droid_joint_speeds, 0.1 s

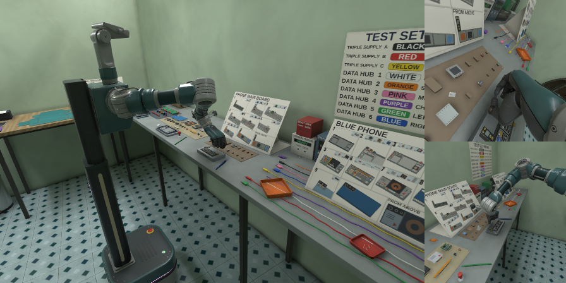R joints 101 42 -127 112 -116 93 -29, 489 -242 28, 3 -4 -100, 23 -97 4, 0, tips 18 36 107, 18 59 108, 7 43 74, -10 40 66, -22 39 59. Torso joints 693. Base. Camera -192 -1189 565, 51 76 -39, 82 -58 -5

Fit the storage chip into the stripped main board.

[-0.24, 0.50, 0.23, 0.27, -0.94, -0.34, -1.01, 1.00, 0.000, 0.000, 0.000, 0.000, 0.000, 0.000, 0.000, 0.000, 0.000, 0.000, 0.000, 0.000, 0.000, 0.000, 0.000, 0.015, 0.000, 0.000, 0.00]
